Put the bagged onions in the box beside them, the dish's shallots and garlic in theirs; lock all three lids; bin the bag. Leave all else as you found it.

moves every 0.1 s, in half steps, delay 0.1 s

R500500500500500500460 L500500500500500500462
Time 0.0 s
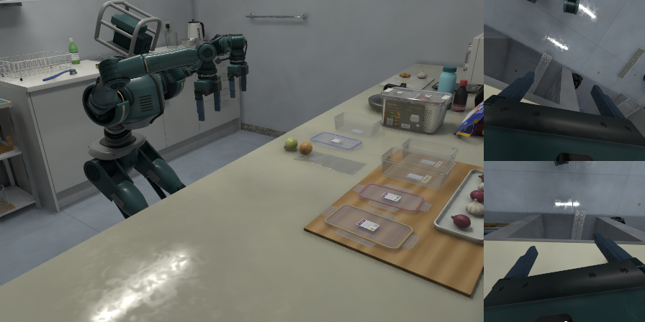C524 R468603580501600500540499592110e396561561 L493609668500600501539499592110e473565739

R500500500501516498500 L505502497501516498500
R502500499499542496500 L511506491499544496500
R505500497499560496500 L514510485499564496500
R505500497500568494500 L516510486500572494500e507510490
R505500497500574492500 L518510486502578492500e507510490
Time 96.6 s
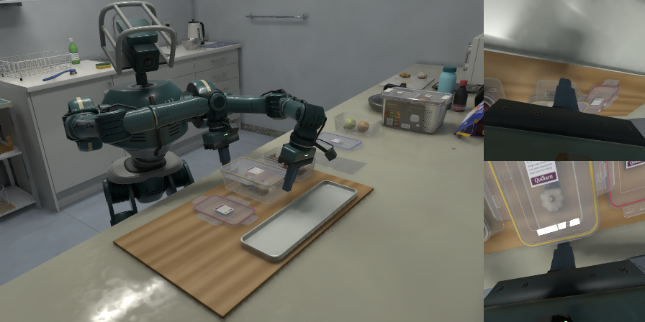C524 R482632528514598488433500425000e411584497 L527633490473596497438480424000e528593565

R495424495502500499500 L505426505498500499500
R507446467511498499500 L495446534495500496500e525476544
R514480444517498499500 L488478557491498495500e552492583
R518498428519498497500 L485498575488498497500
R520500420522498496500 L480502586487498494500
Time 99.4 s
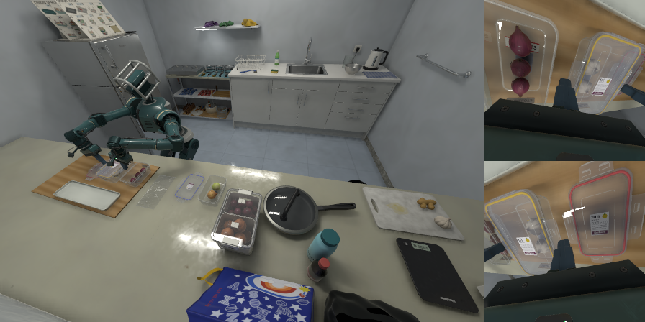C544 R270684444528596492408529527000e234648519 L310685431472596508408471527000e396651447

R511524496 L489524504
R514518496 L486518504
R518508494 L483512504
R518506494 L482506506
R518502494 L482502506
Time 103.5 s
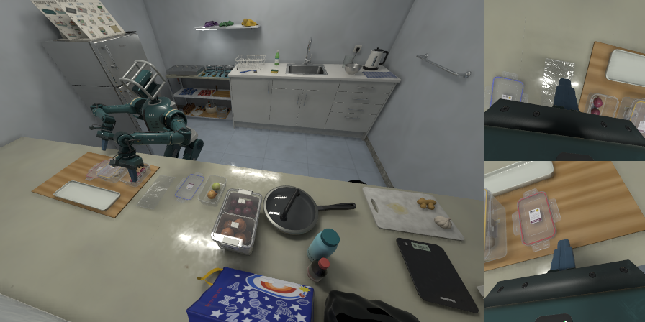C544 R248684479477573436406500534000e206649565 L362660384491595471404500530000e410642451

B499503509
B502501519
B503502530
R503500500 B502503529
B501502515
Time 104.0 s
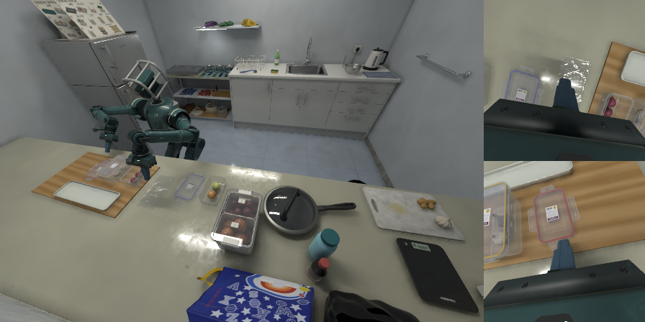C544 R258684471482573434404500527000e210649553 L380660386493595470402500522000e424642457

hold
hold
hold
hold
hold
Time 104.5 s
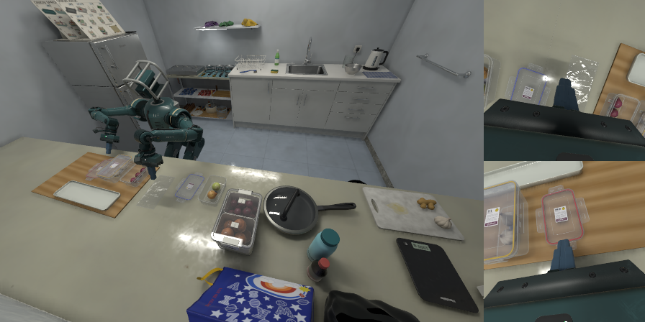C544 R260684470483573434403500526000e210650552 L382660386494595470402500521000e424642457

hold
R500504500504500498540
R502510501507500498540
R500512503508500499540
R500510503510500498540
R500510503508500496540
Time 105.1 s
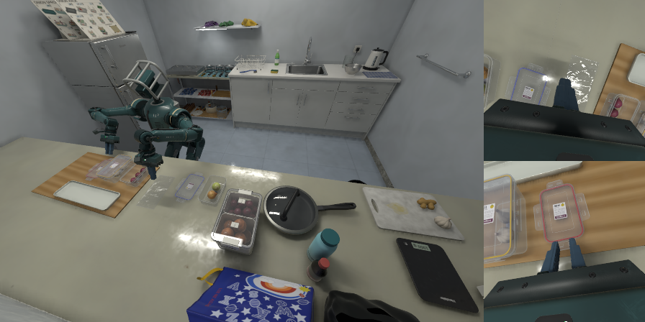C544 R260686470484577439403500526029e211650551 L382660386494595470402500521000e424642457

R502510501508500496540
R502512501510500498500
R502512501508500499500
R500512503508500499500
R499510504510500498500
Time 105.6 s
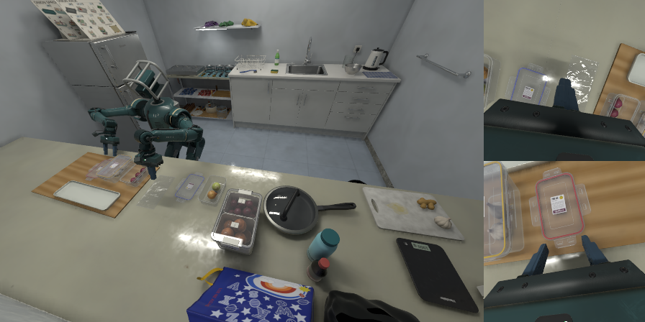C544 R260689471485582445403500525069e211650550 L382660386494595470402500521000e424642457

R500510503508500496500
R500512500508498496500
R498520496507498498500
R498528490506500500500
R498528487
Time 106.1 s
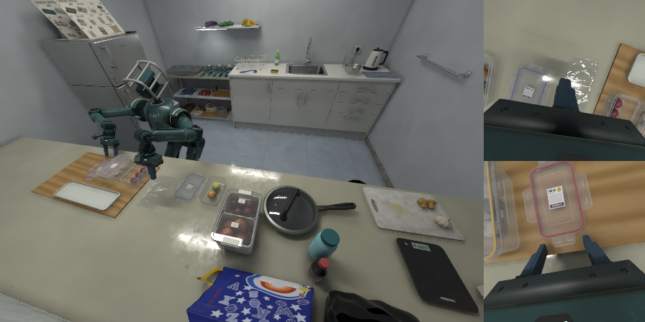C544 R260693470488586451403500525069e212651549 L382660386494595470402500521000e424642457

R498520490
R498510493
hold
hold
hold
R500504500500500500478
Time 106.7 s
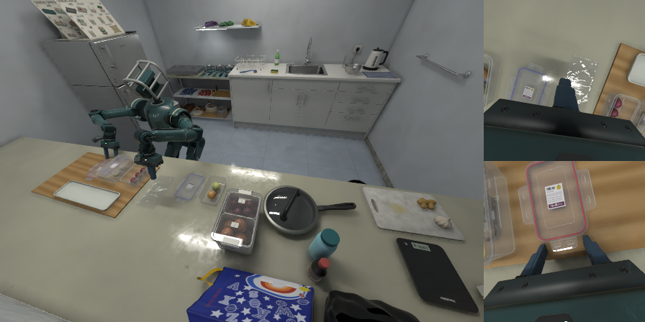C544 R260696468488586451403500525069e212653547 L382660386494595470402500521000e424642457

hold
hold
hold
hold
hold
R498490499496500502500
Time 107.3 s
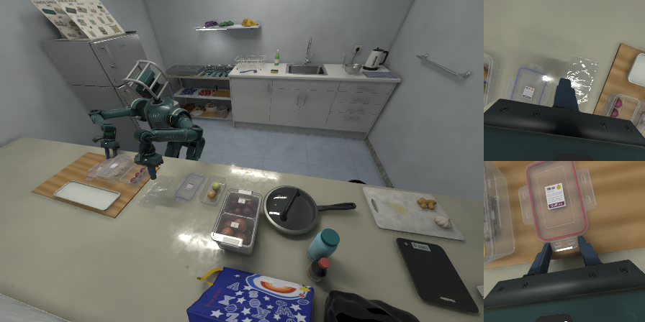C544 R259696468488586451403500525051e212653547 L382660386494595470402500521000e424642457

R497466495485500505500
R495438493472500508500
R495422493465500507500e494476526
R495416490464500509500e494472526
R493414489463500510500
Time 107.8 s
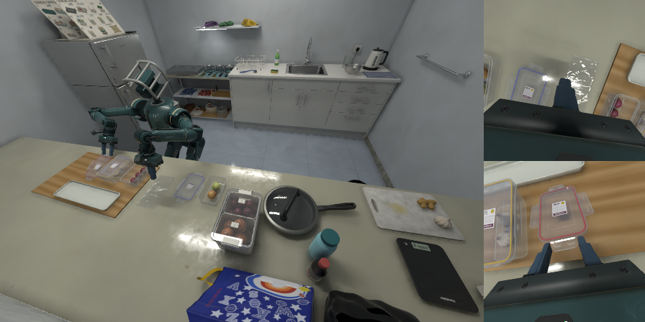C544 R258680467483571432403500525051e211648552 L382660386494595470402500521000e424642457

R496414492463500510500
R502414491463500510500
R526430485468502507500
R566460475478502505500
R597482469486502504500e548474397
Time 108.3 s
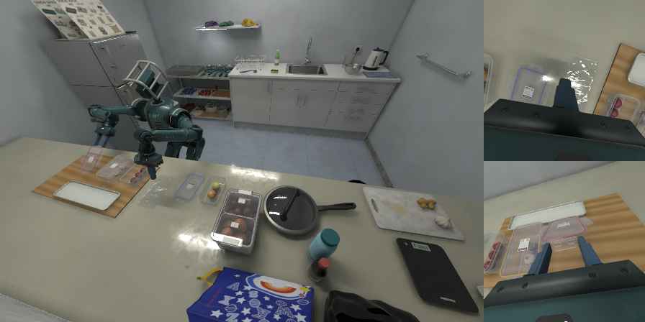C544 R264662463477547414403500526051e213645548 L382660386494595470402500521000e424642457

R607494467e565470390
R607498470496500502500
R606500472493500502500
R605500469493502502500
R607500470494502500500e599480421
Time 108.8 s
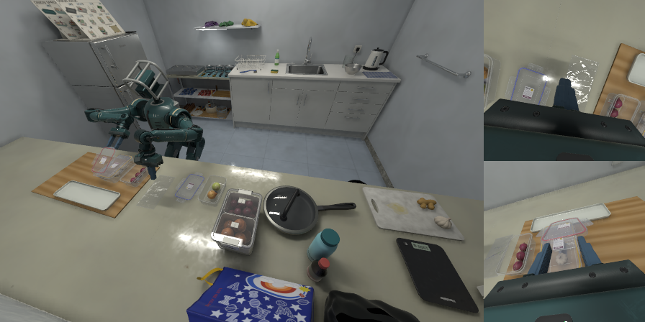C544 R290661456476541412404500527051e228640525 L382660386494595470402500521000e424642457

R607498470494500500500e606456440
R607498470493500502500e607458452
R606498472e612460461
R606500472496500502500e611472468
R597498472494500500500e601492473
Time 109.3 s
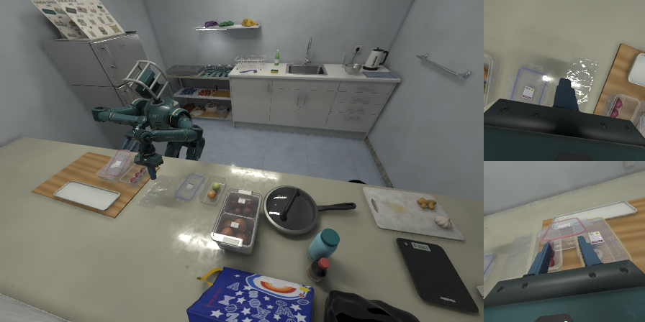C544 R322660447473537411404500529051e263630507 L382660386494595470402500521000e424642457

R580500476494500500500e585504480
R554498486
R524498494
hold
R498500499
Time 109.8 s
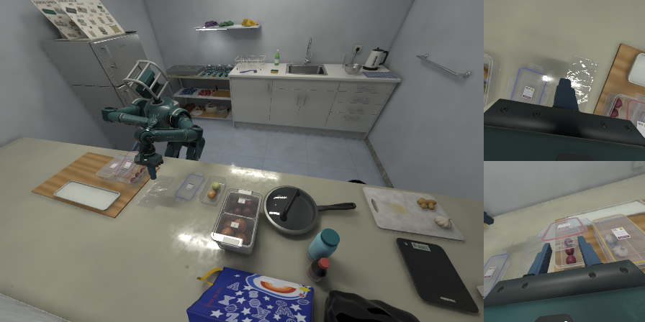C544 R334660443473534410404500529051e275630505 L382660386494595470402500521000e424642457

hold
R498508493
R496522480
R496532480
R498538496
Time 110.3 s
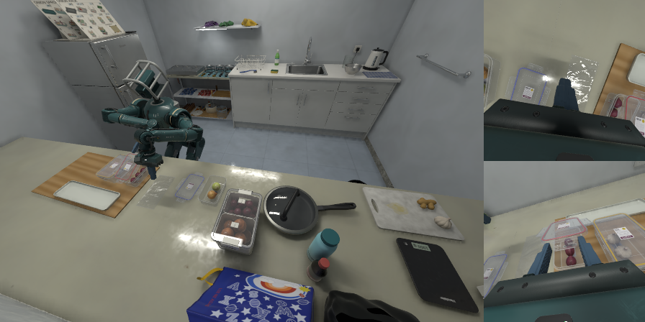C544 R333664440473535410404500529051e275631504 L382660386494595470402500521000e424642457

R502540510503500500500
R506540518507500498500
R507536519510500498500
R507532522511500496500
R507528522514500496500
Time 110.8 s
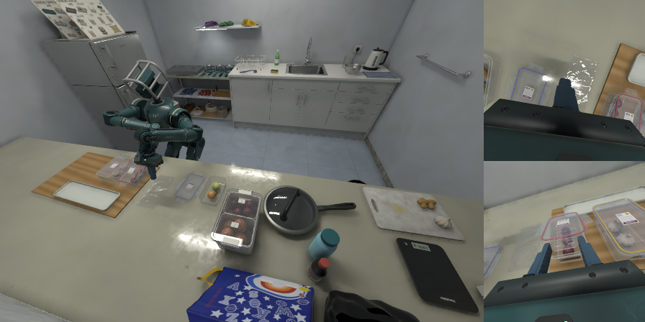C544 R334674444474540412404500529051e276636503 L382660386494595470402500521000e424642457

R507526522515500495500
R506524521515500495500
R504520517514500496500
R502518510514500496500
R502520504514500496500
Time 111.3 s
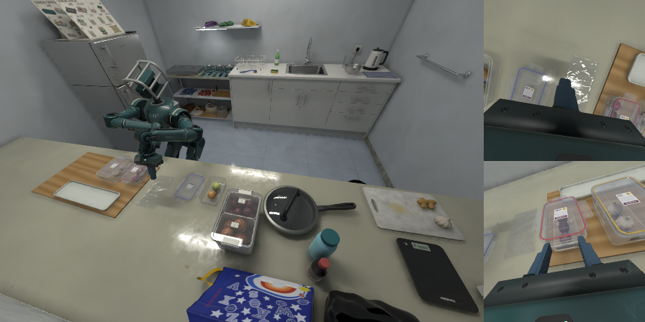C544 R336681449476553419404500529051e275640502 L382660386494595470402500521000e424642457

R502516501511500496500
hold
hold
hold
R500500500500500500514
hold
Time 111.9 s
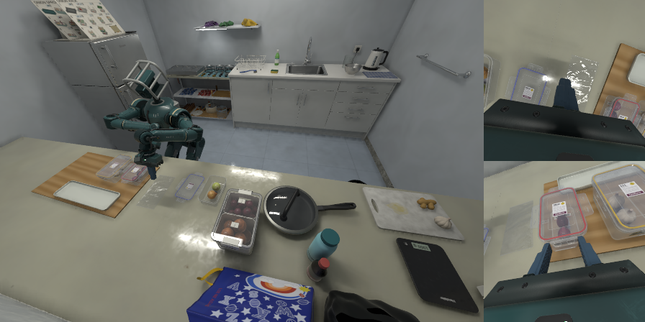C544 R336683449477557422404501529051e275641501 L382660386494595470402500521000e424642457

hold
hold
R500490503
R502474510
R502462513
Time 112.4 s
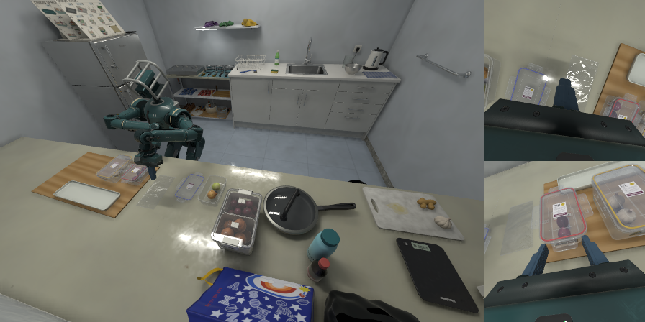C544 R336681449477558422404501529065e275640502 L382660386494595470402500521000e424642457

R502462513
R502472510
R502486504
hold
R500500500
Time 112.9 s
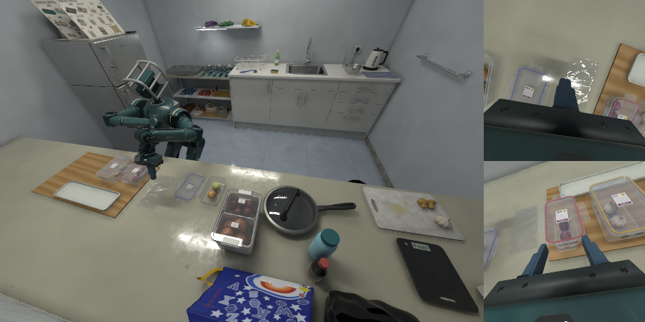C544 R337674452477558422404501529065e275637502 L382660386494595470402500521000e424642457

hold
R500502500504500498460 L486504504504500501500
R500504500514498493460 L458512512512502505500
R500506500520496488460 L433520517518504510500
R500506500526496485460 L419524521522504511500
